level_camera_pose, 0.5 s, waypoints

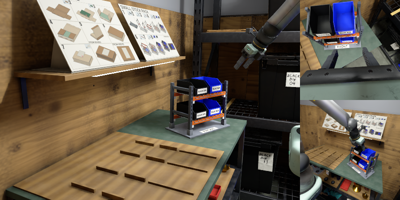R 444 126 1282, -38 78 50, 80 0 61, 66. Base. Camera 1319, 0 22 97, 100 0 0
R611531571462578550580500561066 B500500500

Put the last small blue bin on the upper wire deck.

R612530568462578549580500560080
